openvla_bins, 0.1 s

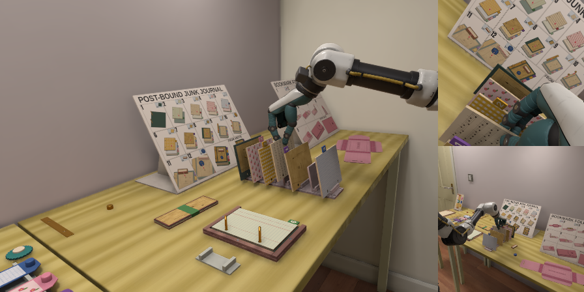R 167 -16 786, 5 97 25, -79 -12 61, 0, tips 15 41 124, 24 53 126, 6 54 125, -10 40 59, -21 40 54. Base. Camera 1092, -5 -97 -25

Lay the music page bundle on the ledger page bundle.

117 125 115 128 128 128 0 128 128 128 128 128 128 128 128 128 128 128 128 128 129 127 128 128 128
